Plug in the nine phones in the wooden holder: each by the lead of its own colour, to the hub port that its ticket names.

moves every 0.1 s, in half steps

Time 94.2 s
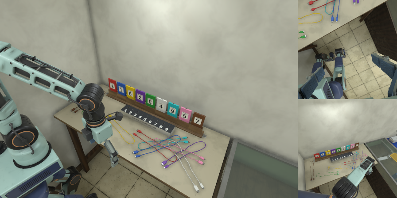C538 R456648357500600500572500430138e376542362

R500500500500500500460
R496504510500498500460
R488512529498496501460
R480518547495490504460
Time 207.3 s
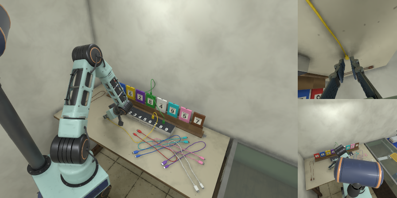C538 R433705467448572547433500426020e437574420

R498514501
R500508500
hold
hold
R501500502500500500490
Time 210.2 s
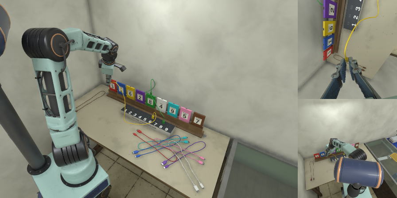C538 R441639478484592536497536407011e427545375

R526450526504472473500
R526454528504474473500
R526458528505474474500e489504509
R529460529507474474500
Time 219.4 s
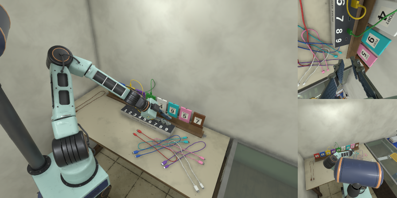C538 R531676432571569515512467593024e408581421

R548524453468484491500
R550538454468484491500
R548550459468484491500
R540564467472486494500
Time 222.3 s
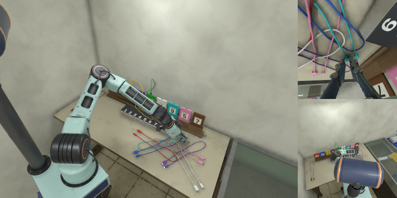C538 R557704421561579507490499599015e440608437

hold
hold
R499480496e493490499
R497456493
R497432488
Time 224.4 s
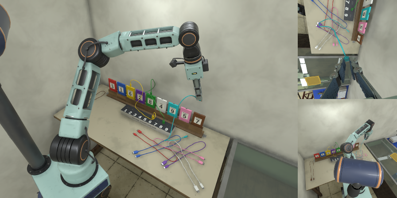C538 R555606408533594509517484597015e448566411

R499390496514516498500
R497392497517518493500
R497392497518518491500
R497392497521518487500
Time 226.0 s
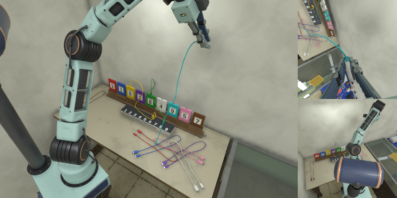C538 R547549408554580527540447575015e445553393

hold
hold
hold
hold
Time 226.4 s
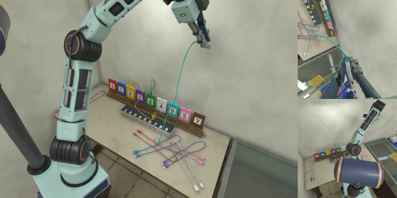C538 R547549408554580527540447575015e445553393

hold
hold
hold
hold
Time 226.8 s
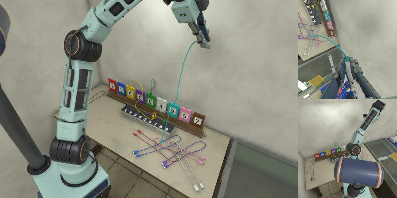C538 R547549408554580527540447575015e445553393

hold
hold
hold
hold
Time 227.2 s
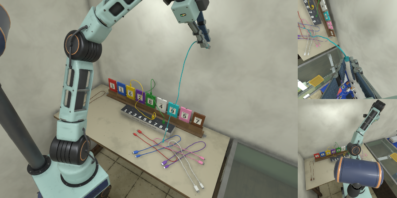C538 R547549408554580527540447575015e445553393

hold
hold
hold
hold
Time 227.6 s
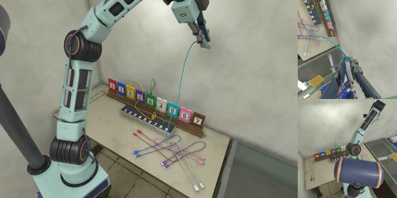C538 R547549408554580527540447575015e445553393

hold
hold
hold
hold
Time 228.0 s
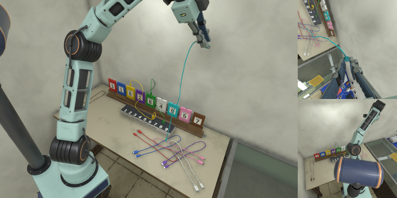C538 R547549408554580527540447575015e445553393

hold
hold
hold
hold
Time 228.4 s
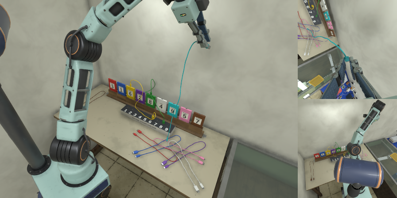C538 R547549408554580527540447575015e445553393

hold
hold
hold
hold
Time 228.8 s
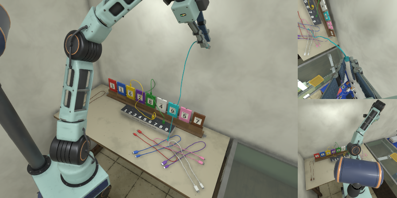C538 R547549408554580527540447575015e445553393

hold
hold
hold
hold
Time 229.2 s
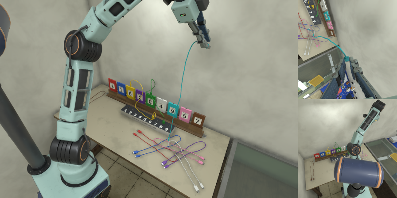C538 R547549408554580527540447575015e445553393

hold
hold
hold
hold
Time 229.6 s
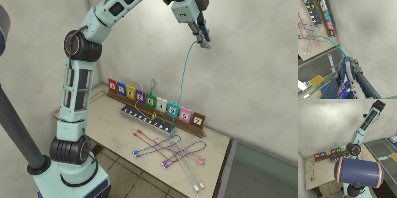C538 R547549408554580527540447575015e445553393

hold
hold
hold
hold
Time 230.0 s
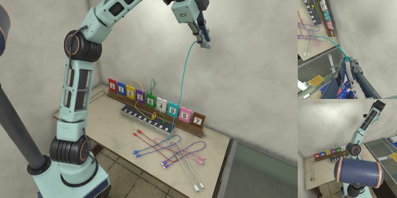C538 R547549408554580527540447575015e445553393

hold
hold
hold
hold
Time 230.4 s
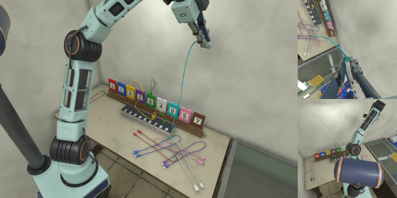C538 R547549408554580527540447575015e445553393

hold
hold
R486488508503504503500
R468476517507506506500
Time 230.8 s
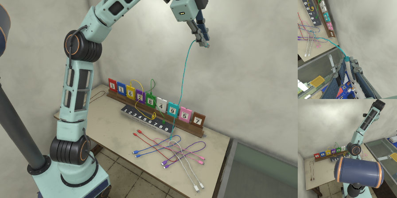C538 R545548409554580527542447573015e445553393

R445474529510506509500
R429480537514508514500
R415490545516510517500
R408502550515512522500e446490489
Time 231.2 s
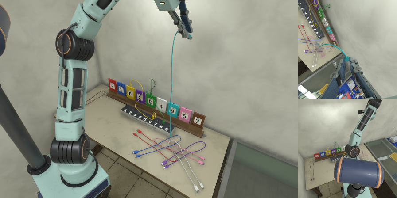C538 R529544418547582532553445565015e439552392

R407510553513512523500e439488482
R406512551513512523500e441490481
R408512550513514523500e443494482
R406512551513514523500e447496487
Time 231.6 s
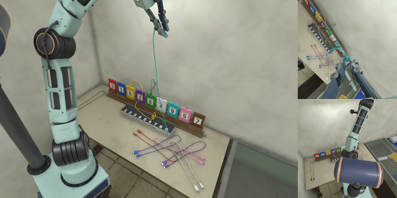C538 R508547429537586536568449553015e425550389

R406512551512512523500e452500487
R407512553512512523500e455500486
R407512553511514522500e458500480
R404512551511514522500e459502484
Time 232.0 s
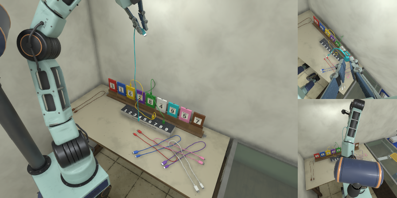C538 R488549439527588539580457541015e415550386

R406512551509512522500e465504493
R407512553507512523500e468508502
R407514553504514522500e471512509
R409516552502514521500
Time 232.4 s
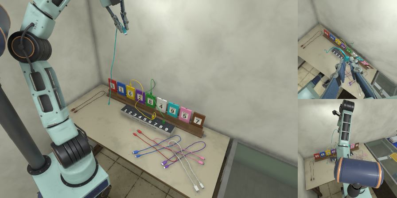C538 R467552450517590541590469531015e407552386

R413528552502512521500
R425544550499512518500e464514508
R460570535493518514500e467514503
R499586518486520508500e478508498
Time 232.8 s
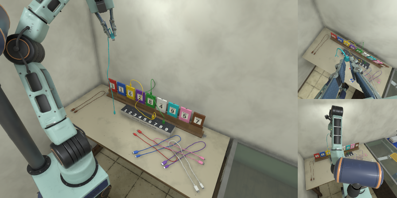C538 R455564459511593535596480520015e400556388

R534592504481522507500e494506507
R554588489478524504500e509512529
R567586484478526504500e515520543
R567580484481526506500
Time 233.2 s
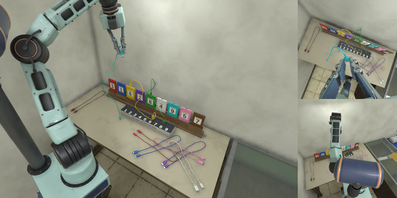C538 R467583457512598518599487505015e401558393

R566578482483524507500
R565580480485522506500
R565580480489522504500
R565578480493522505500
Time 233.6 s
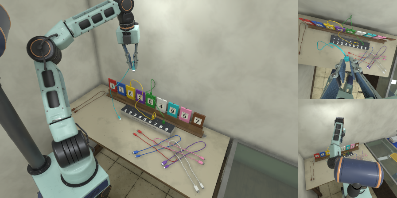C538 R481601453509599506599492489015e406563404

R567578479497522503500
R567580479501520504500
R566580478505520502500
R566580478507520501500e523510519
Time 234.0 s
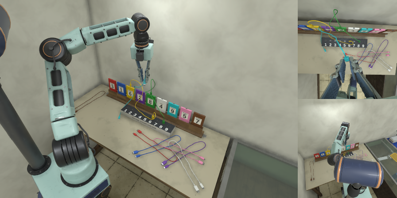C538 R496618449506600506596496473015e412567411

R564578477511518500500
R564580477514518498500
R564580477519518494500
R563580475522516491500
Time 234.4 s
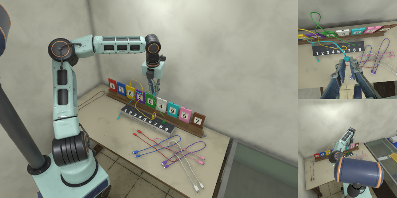C538 R510636444509598517592499460015e417569414

R561582475525514488500
R558580479529512486500
R555584482530510484500
R550586484531510481500
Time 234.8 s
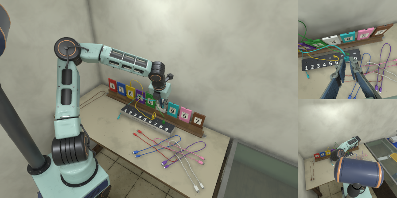C538 R522655440520591537588500452015e423568414

R542588487530508479500e540496497
R536588492529506480500e549510510
R532592500524504484500e559532530
R527596504518504491500e561554544
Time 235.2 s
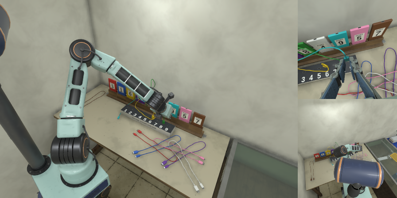C538 R530675438533579552585499448015e434570416

R519588510511502496500e553560546
R513572512e536554537
R506550510501500497500e521542526
R504536509e512530519
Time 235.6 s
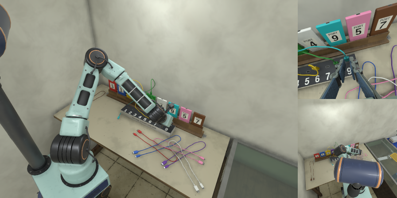C538 R533689440535576555585499447015e443581424

R500518506
hold
hold
hold
hold
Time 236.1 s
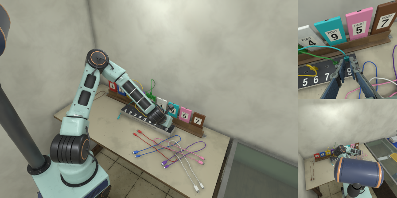C538 R533690441535576555585499447015e444583426

Re520470475
Re538444450
Re543438440
R500498500e544444437
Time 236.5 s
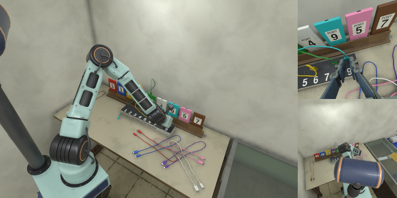C538 R533691441535576555585499447015e450574418

Re544450437
R500498500e541460441
R500498500e539466441
R500498500e539472441
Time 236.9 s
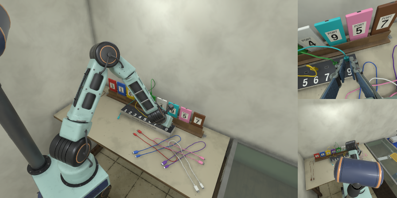C538 R533690441535576554585499447015e459565405

R500498500e538476444
Re535482447
R500498500e534484450
Re531488455
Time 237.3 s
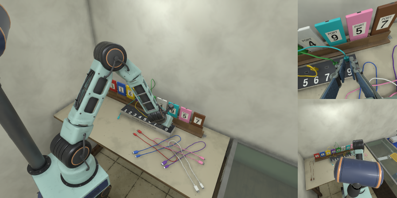C538 R533690441535576554585499447015e466560393

hold
hold
R499506503503498501500
R499512503504498500500
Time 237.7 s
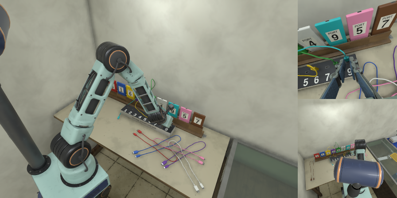C538 R533691441534576556585500448015e469560390

R499514503
R498512501
R500512500
R499512498
